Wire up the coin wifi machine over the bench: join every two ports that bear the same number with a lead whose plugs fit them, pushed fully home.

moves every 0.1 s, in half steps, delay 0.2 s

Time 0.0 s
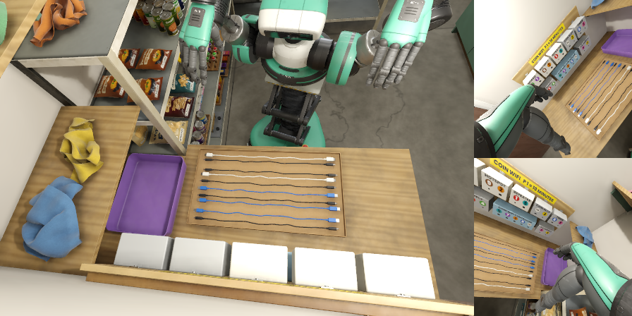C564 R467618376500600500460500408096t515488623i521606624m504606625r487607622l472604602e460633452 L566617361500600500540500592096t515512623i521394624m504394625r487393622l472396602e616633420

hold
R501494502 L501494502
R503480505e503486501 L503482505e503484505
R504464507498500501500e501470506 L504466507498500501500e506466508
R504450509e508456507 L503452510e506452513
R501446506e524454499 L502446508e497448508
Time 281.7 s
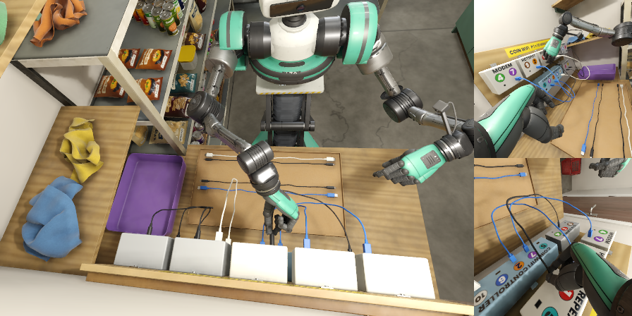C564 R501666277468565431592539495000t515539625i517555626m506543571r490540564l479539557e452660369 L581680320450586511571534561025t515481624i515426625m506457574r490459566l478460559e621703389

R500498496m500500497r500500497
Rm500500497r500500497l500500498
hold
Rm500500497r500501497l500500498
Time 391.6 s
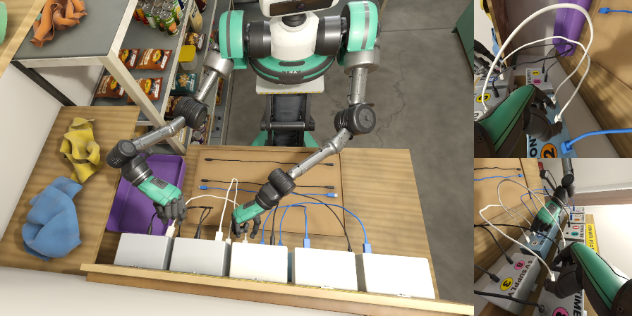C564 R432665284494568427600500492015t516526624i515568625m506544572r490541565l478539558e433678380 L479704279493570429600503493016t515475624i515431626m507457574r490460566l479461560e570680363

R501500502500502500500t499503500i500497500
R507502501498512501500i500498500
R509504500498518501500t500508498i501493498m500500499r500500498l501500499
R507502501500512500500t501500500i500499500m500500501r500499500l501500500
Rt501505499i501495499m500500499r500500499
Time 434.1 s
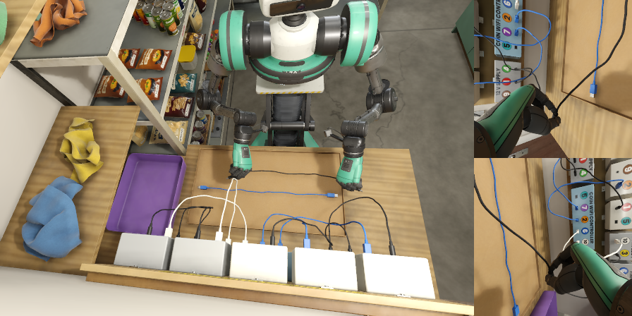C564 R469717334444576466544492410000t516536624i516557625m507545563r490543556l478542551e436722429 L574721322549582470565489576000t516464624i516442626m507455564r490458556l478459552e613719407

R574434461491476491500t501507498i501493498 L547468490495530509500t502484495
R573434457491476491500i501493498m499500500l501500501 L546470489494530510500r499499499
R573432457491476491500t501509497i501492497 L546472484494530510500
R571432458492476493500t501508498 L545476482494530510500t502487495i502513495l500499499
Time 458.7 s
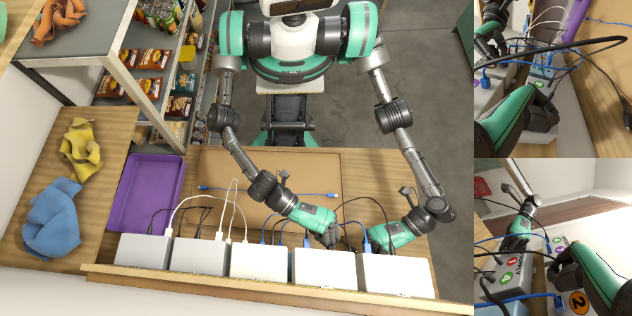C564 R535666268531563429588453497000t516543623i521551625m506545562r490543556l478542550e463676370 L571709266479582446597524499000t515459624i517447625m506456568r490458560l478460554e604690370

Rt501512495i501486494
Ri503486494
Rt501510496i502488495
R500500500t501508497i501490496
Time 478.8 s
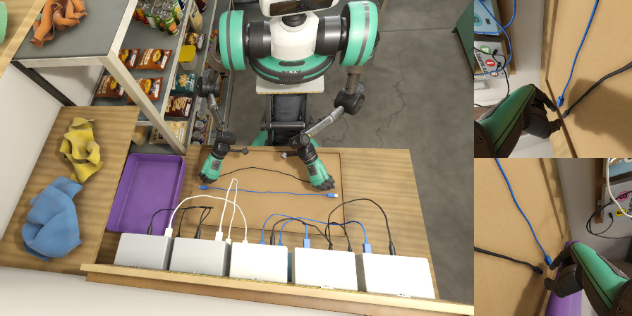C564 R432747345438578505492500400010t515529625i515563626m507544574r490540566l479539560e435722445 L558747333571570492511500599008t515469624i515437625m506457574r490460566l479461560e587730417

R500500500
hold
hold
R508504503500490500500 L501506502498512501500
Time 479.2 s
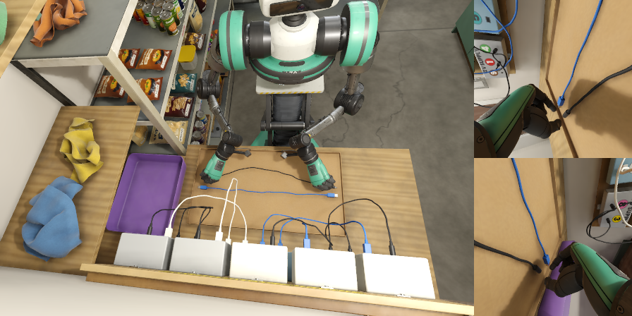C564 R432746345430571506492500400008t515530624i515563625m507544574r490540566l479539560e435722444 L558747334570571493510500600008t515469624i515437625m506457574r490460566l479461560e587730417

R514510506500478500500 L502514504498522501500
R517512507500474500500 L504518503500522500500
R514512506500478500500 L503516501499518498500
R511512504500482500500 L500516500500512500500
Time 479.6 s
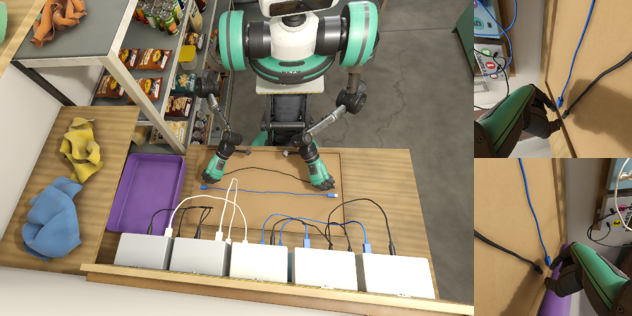C564 R434748345429571500500500400008t515530624i515563625m507544574r490540566l479539560e433721446 L558748333569571487518500598008t515469624i515437625m506457574r490460566l479461560e590730419

R508514503500486500500 L501516502500508500500
R505512502500492500500 L501510502
R503512501500496500500 L500504500
R501512502 L500504500
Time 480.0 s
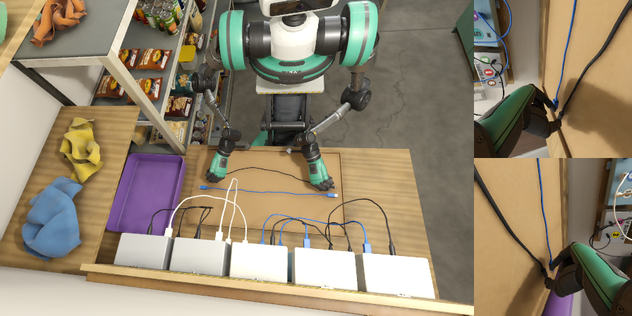C564 R436750346430570491513500401008t515530624i515563625m507544574r490540566l479539560e429718451 L558752334568571481527500596008t515469624i515437625m506457574r490460566l479461560e595730421

R500510500499498498500t500502500i500498500 L500508500t500497500i500503500
R500508500t500504500i500496500 L500508500t500495500i500505500
R498504501500500500500 L502504499t500495500i500505500
R500504500t500504500i501495500 L502502499t500495500i501506500m500500501
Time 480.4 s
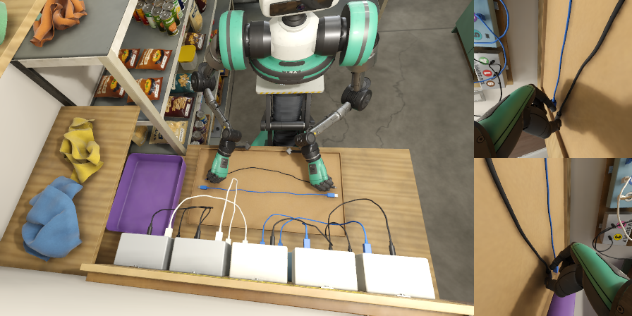C564 R437753346430571489516500401008t515531624i515563625m507544574r490540566l479539560e429718452 L558753334568571480528500596007t515469624i515437626m506457574r490460566l479461560e595730422

Rt500504500i501495500 L500504500t500495500i501506500
Rt500504500i501494500 Lt500499499i500502499
R499506503t501500500i500497499 Lt501495498i501506497m500500499r500500499l500499499
Rt501504499i501493498m500500499r500500499l500500499 Lt502491496i502511495m500500497r500500497l501500497
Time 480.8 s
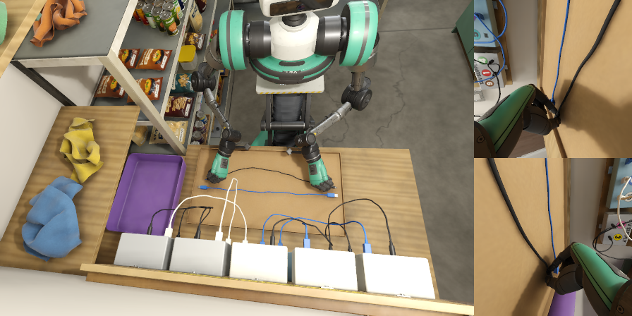C564 R437753346430570488516499401002t515535624i516559626m507544574r490540566l479539560e429718452 L558754334568571480528500596000t515464625i516442626m506457574r490460566l479461560e595729422

Rt501508497i502489496m500500497r500500497l500500497 Lt502490497
R499502503t501509497l501500497 L500498500t502492497i501509497m500500497r500500497l501500497
R501490502m500500497r500500497 L500488500t502493498i501508498m500500497r500500497l501500497
R501472497t501507498i502490497m500500497r500500497l501501497 L499474498i501507498m500500497
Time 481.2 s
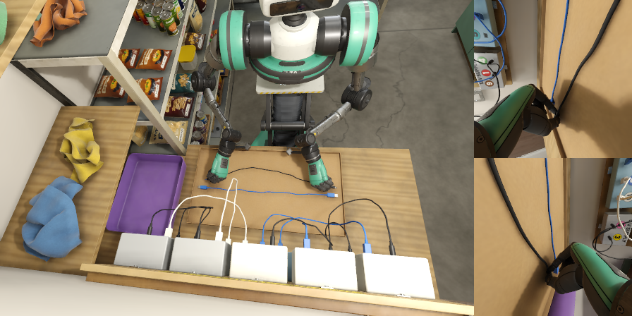C564 R437753346430570488516499401000t515536624i516559626m507544573r490540565l479539559e429718452 L558754333568571480528500596000t514463624i516443625m506457572r490460564l479461558e595729422

R501450484505500502500t500505499i501493498m500500497 L496454488504500500500t501494498i501506498m500500497r500500497l500500498
R503442470512500501500t500504499i501495498m500500497r500500497 L493444477510500497500m500500497l500499498
R505460455513500500500r500501498l500501499 L489460465513500496500i501505498m500500497r500499498
R504486449513500503500 L489488459513500496500t501494499m500500497l500499499e472490449
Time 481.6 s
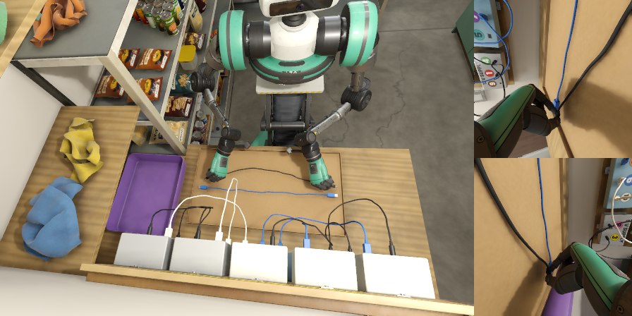C564 R437748345430570490516501401000t515536624i516557626m507544569r490540561l479540555e429718449 L558749333568571481528499596000t515464624i516443625m506456569r490460560l480461555e594729420

R506510453513500503500i500495499r500502500 L488510461512500496500m500499498r499499499l500499499e489488450
R505518462512500501500 L489520470510500497500r499498499e497486454
R505514478 L496516484506500499500e502490472
R501504493 L500504496r500499500
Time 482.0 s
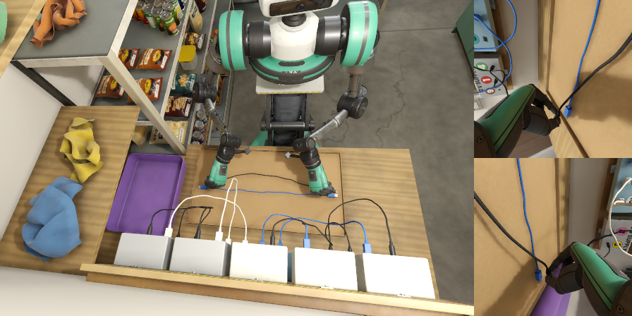C564 R438743335429570496516511402001t515535624i516558625m507544567r490541560l479541554e432720436 L556745325570570488527489596000t515464624i516443625m506456566r490459559l479460553e589728409

Lm500500501l500500501
hold
hold
hold
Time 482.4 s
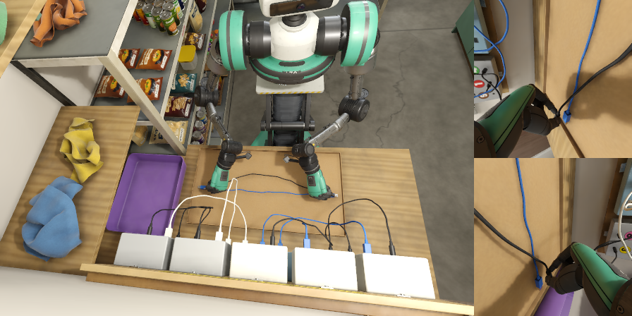C564 R438745333429570499516514402001t515535624i516558626m507544567r490542560l479541554e433721432 L555747323571570490527487595000t515464624i516443625m506455565r490458558l479459553e589726406

hold
R500506504 L500506500t501495499i500504499
R499514507 L500512500t501496499m500501501r500500501
R500516504t501504499m500500501r499500501l500499501 L500516500t501497499i500503499r500501502l501501501
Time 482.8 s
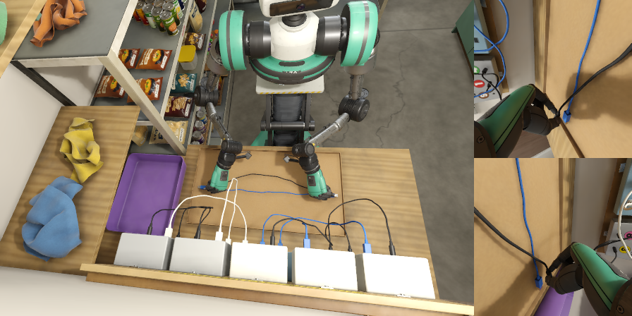C564 R438745333429570498516514402001t515535624i516558626m507544567r490542560l479541554e433721432 L555747323570570490527487595000t515464624i516443625m506455566r490458558l478459553e589726406

R501514502i501496499 L500514500m500501502
R500510500m500500502r500499501l500499502 L500510500t500498499i500503499m500500502r500501502l501501502
R500506500t500503499 L500506500m500500502
R500504500i500496499r500500501 L500506500m500500502r500500502
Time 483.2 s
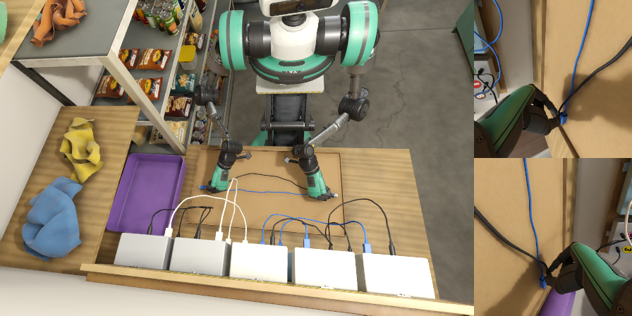C564 R438748334429570498516514402001t515535624i516558626m507544568r490542561l479540555e433721434 L555750323571570490527487595000t516464624i516442625m506456567r490459560l479460554e589727407

R501506502i500497499m500500501r500500501 L500506500i500502500l500500501
R500506500 L500506500
R500504500m500500501 L500506500t502498500m500500501l500500501
Rl501500501 L502506499
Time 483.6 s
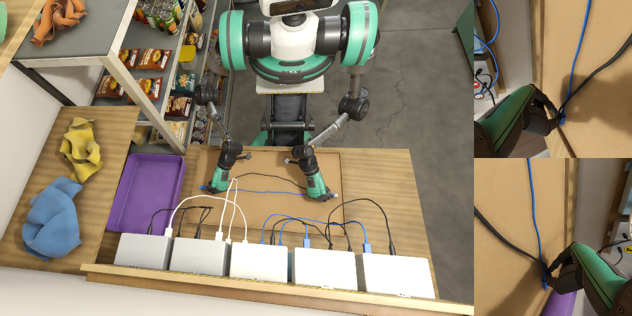C564 R438750334429570498516513402001t515535624i516558626m507544569r490541562l478540556e434721434 L555751323571570489527487595001t514465624i516442625m506457570r490459562l479460556e589727407

Rr500500501 Lr500500501
Rm500500501
R500500500
R500500500501502502500t501505499i501496499 Lt502495498
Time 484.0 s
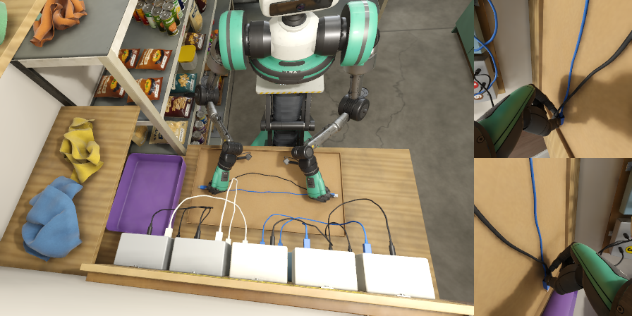C564 R438750334429570498516513402001t515535624i516558626m507544570r490541563l479539557e434721434 L555752323571570490527487595002t515466625i516442626m506457570r490459563l479461557e589727407

R497492499501506502500i501495499m500500499r500500499l500500499 L504496500t502494498i501503499r500500499
R492486497500512500500m500500498 L509494500m500500499l500500499
R479486497500516500500r500500498e499498485 L513494498t501495499i501504499m500500498r500500498
R469492500500516500500l500501499 L513498498
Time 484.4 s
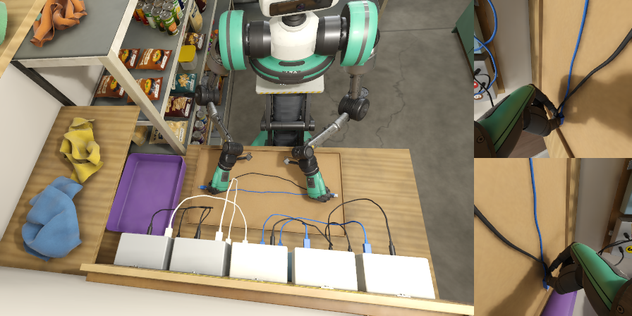C564 R438750334428570500514514402001t515535624i516558626m507544571r490541563l479539557e434721434 L555752323571570490527487595001t516465624i516442626m506457570r490459563l479461557e590727407

R467498501500516500500m500500499 L508500498l501499499
R473502500500514500500
R484502499500510500500
hold
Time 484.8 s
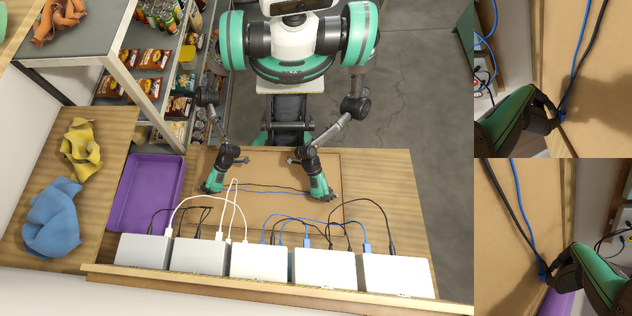C564 R432748334429570508502514401001t515535624i516558626m507544569r490541561l479540555e434721431 L558751322570570490527487595001t516464624i516441626m506456569r490459561l479460556e591727407

hold
hold
hold
R500504500 L501502502t499497499i500505498
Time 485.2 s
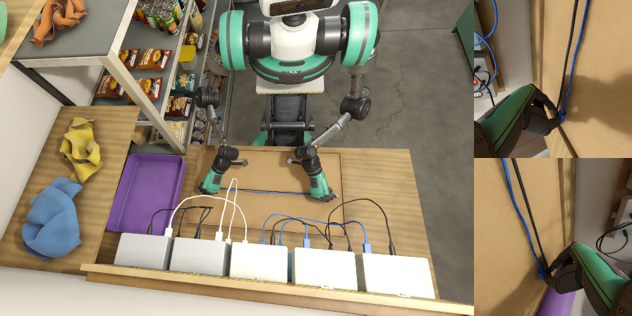C564 R430749334430570511498514401001t516535624i516558626m507544569r490541561l479540555e435721430 L558751322570570490527487595000t516464624i516441626m506456569r490459561l479460555e591727407

R500508500t499504499 L503504501
R500508500i500496498 L502504499i500504498
R498506501t499503499m500500501 Lt499497499i500503499m500500501r500500501l500501501
Rt500503499i500497499r500500501l500499501 L500502500
hold
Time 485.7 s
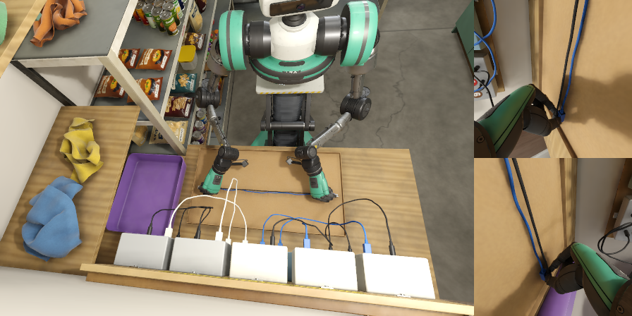C564 R430750334430570511498514401001t515535624i516557626m507544569r490541561l479540555e435721431 L558752323570570490527487595001t516465624i516442625m506456569r490459561l479460555e591727408

Rm500500501 Lm500500501
Lt500498500
R500504500r500500501 Lr500500501l500500501
Rl501500501
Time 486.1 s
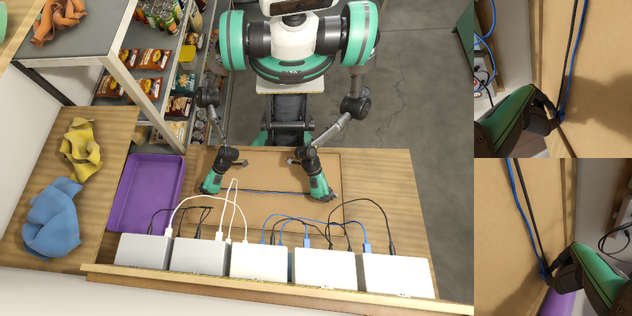C564 R430750334429570511498514401001t515535624i516558626m507544570r490541562l478539556e435721431 L558752323570570490527487595001t515465624i516441625m506456570r490459562l479461556e591727408

R500506500m500500501 Li500503499m500500501
hold
hold
hold
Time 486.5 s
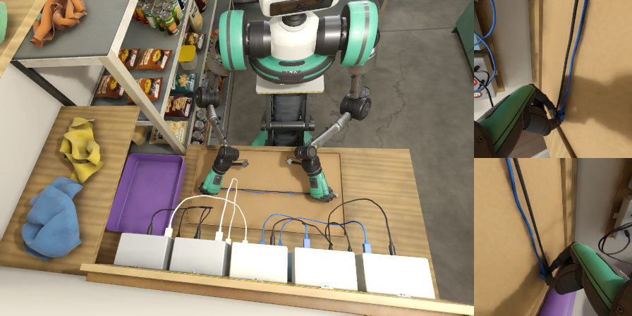C564 R430750334429570511498514401001t515535624i516558626m507544570r490541563l479539557e435722431 L558752323570570490527487595001t515465625i516441625m506456570r490459563l478461557e591727408

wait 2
Rt502503499
hold
Ri500498499r500500501
Rt501503500m500500501
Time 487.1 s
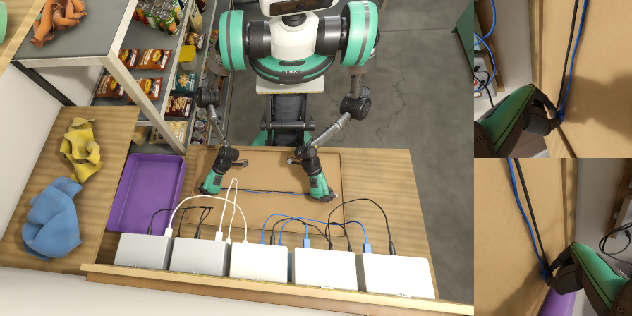C564 R430750334429570511498514401002t514534624i516558626m507544571r490541563l479539557e435722431 L558752323570570490527487595001t515465625i516441625m507456571r490459563l478461557e591727408

hold
hold
R505486502500496500500t502508498i501494499 L504480498502502499500t501493498i501506498
R513466503497492499500t502512496i501490497m500500498r500500498l500501499 L506458499503506501500t501489497i502511497m500500498r500500498l500499498
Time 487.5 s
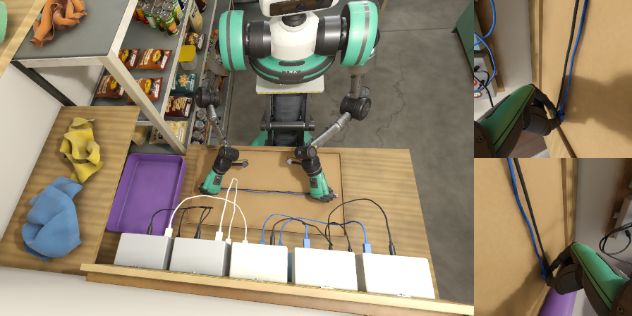C564 R430751334429570511498514401002t515534625i516558626m507544572r490541564l479539557e435722431 L558752323570570490527487595001t515465625i516441625m507456571r490459563l478461557e591727408

R533446504494484496500m500500497r500500497l500500498 L514438497503516505500t501488496m500500497r500500497l501499498
R554438505492476493500t500506498i501493498 L524430495504524509500t500493498i501507498m500500497l501499498
R570438506488468490500m500500497r500500497l500500498 L532432493505530511500t500495498i500506498m500500497r500500497l500499498
R578444504488464490500t500508498i501492497m500500497l500501498 L536440491506532513500t500494498m500500497r499499498
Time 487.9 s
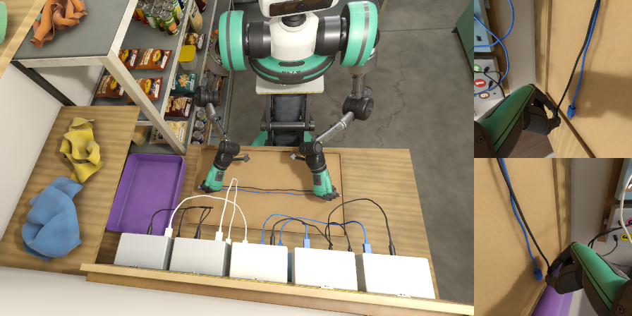C564 R435743334430572503507511401000t516536624i516558626m507544570r490541562l479540556e434721432 L560743322568572486535485592000t515464624i516442626m507456569r490459561l479460555e593726407

R582446499488464490500t501510497i502491497m500500497r499500497 L538446492504532512500t501492498i501508498l500500498
R584444494488464490500t501511497i502490497m500500497r499501498l500501498 L542448490504532512500t501490497i501509497m500499498r500499498l500500498
R586442489488466488500t501513496i502489496m500500497r500501498l500501498 L547450490501532511500t501489497i502510497m500499498r500499498
R587438486488466488500i502487496r500501498 L548450489499532512500t501488496i502511496m500499498r500499498l500499498
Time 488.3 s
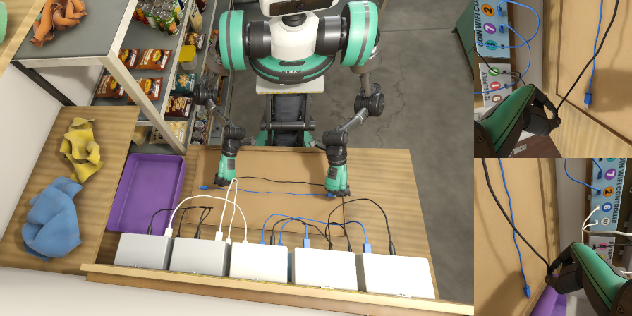C564 R452731334437575479532501405001t515535624i516557626m507544566r490541559l478540554e432720434 L567730320557578474557486581000t515464624i516442626m507456566r490458559l478459553e603724407

R587434482488468490500t502514496i502486495m500501498r500501498l500501498 L551454490498532510500t501487495i502512495m500500498
R585434478491470491500 L551458490496532511500
R582432473491472491500t501512496i502487495r500501499 L551460490495530512500t501487496m500500499
R581432469491472491500t501513496i502486495 L551464490495530512500i502512496
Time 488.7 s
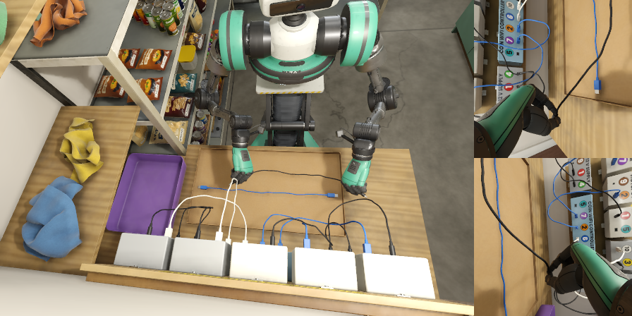C564 R471717330450577459554490416000t516536624i516557626m507545563r490542556l478542551e434721428 L577720317543582461575492566000t515464624i516443625m507455564r490457556l478458551e615719409

R577430466491474491500t501512496i502487495 L551468490494530510500
R575428467491474491500t500511496i501489496 L551472490494530510500t502489496i502511496
R574428465491474491500t501513496i502487496 L550474489492528511500t501490497i501510497r500499499
R573428462491474491500t501514495i502486495 L548476489492528511500t501495498i501506498
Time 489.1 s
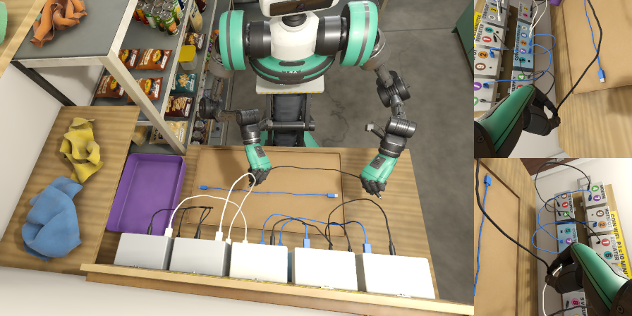C564 R489703323464576446568482429001t515535625i517557626m507545563r490543556l478542551e440720414 L587713314526582450588501547000t515464624i516442625m507455563r490457556l478458551e624715413

R572428460490474489500 L546478489492530511500m500500501r500500501l501501501
R572426460490474489500t501515495 L542480486489532510500m500500502r500501502
R569426459489474492500 L539480485489534510500i501505499l501501502
R567426456489474492500 L539480483489534510500
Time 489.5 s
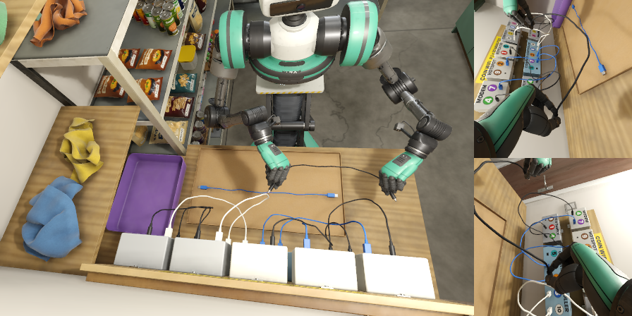C564 R505687314480574436579473445001t515535624i516557626m507545563r490543556l478542551e448715400 L597708312508580441596511527001t515465624i516442625m507455563r490457556l478459551e629711415

R566430454488474490500e512446443 L532484480490536512500t501493498i501506498m500501501
R565430452488474490500e495434445 L525486474490534512500t501495499
R564432448488472490500e494428447 L508488462491530509500
R562434445490470489500e498426452 L489490450492526506500t500494499r500500501
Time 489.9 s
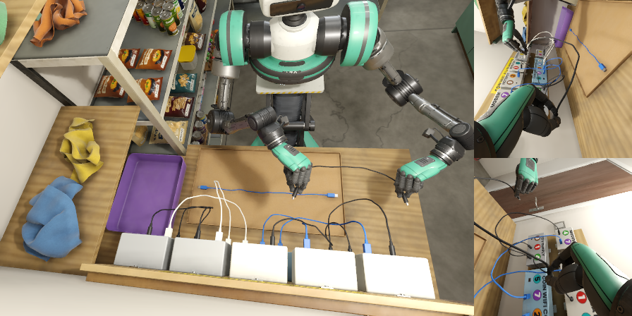C564 R521672305498570428586465463001t515535624i516557626m507545563r490543556l478542551e454706387 L603704307485575436598520501001t515464624i516442626m507456565r490458558l479459553e630709410

R557444440490470489500e498426461 L464496435496516504500i500505499
R549456438490472489500e502432468 L441498422
R532478437491478491500e500444478 L429500415t501493498i501506498
R513502436492484493500e504464485 L424502415t501492497i501508497r500500499
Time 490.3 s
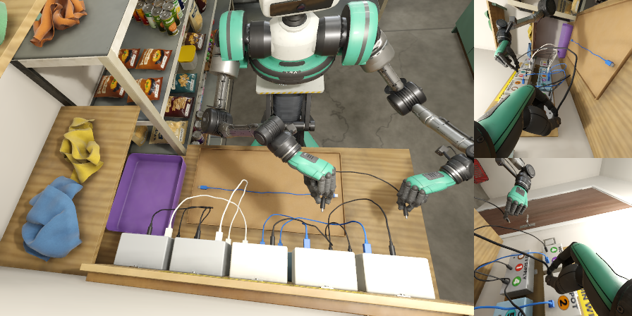C564 R535658293517564425589457484001t515535624i516557626m507545563r490543556l478542551e454689376 L599703296472571436596524485001t515465624i516442626m507456565r490458559l479459553e627704397

R492524439496492496500 L430500421t501491497i501509497m500499499r500500498l500499499
R480542445 L439502430t501490497i501510497m500499498
R480540459t502512496i502488495 L453500445t501489496i502511496l500499499
R486528471t501508498i501492497 L466500463t501487496i502513496r499499499l500500499
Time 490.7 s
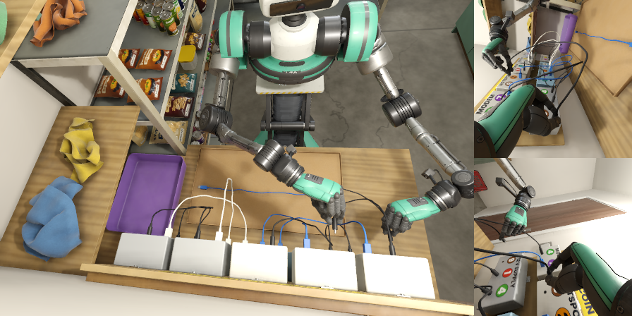C564 R537659280527560425588454494001t515535624i516557626m507545563r490543556l478542551e456681372 L584703278472571436596524484000t515464624i516442625m507456565r490458558l479459552e617698382

R493512486t501507498i501493498m500500501r500500501l501499501 L482500482498500501500m500500499
R498504496m500499502r500500502l501499502 Lt501489497i502510497r500499499l500500499
Rr500499502 Lt501493498i501507498
Lt501495498i501505498m500500501r500501500l501500501
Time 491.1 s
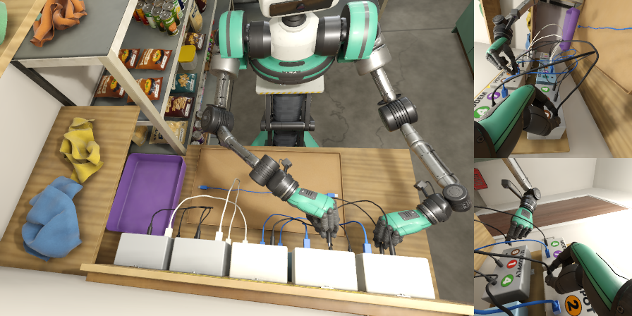C564 R535665274527560425588453494002t515535625i516557626m507545563r490543556l478541551e457682372 L578703271471571436596524484000t515464624i516442626m507455563r490457557l478459551e610694375

Lm500500502r500501501
Lr500501502l501501502
hold
hold
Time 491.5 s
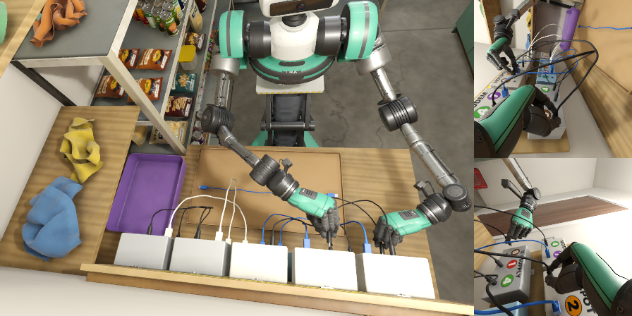C564 R535665275527560425588453494001t515535625i517557626m507544565r490542558l479541553e457682372 L578703271472571435596524484001t515465624i516442625m507455564r490458557l479459552e610694375

hold
R499498498502498499500 L487506500502498499500
R500498496504496498500 L475512499506496499500t501494499m500501501
R500498496504498498500 L471514496506496499500
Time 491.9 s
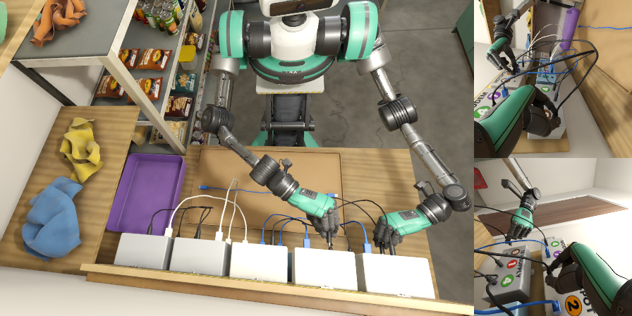C564 R535665274527560425588453494001t515535625i517557626m507544565r490542558l479541553e457682372 L578703271472571435596524485001t515465624i516442625m507455565r490458558l479459553e610694375

R500498496504498500500 L476510496504498498500
R500498496 L481508498504498498500
R500498496502498499500 L486506498503498501500
R501500497502500499500 L490504498
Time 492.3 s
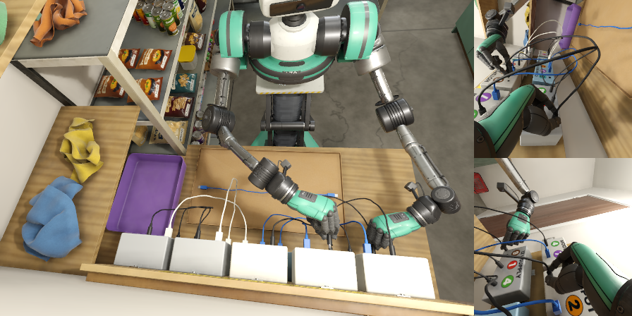C564 R535664273529562427588453495001t515535625i517557626m507544565r490542558l479541553e458680371 L573706271474574438596523488001t515465624i516442625m507456566r490458558l479459553e608695374

R501498497 L494502496502500499500
L496500497
L498500501
hold
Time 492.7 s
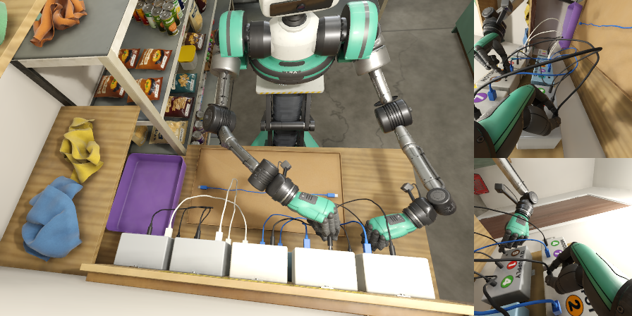C564 R535664273529563428588453495001t515535625i517557626m507544565r490542558l479541553e459679371 L571707270475575438597524489001t515465624i516442625m507456566r490458558l479459553e607695374

R500500500
hold
hold
R499500498503496501500 L502498499
R499500494504494500500 L501498497
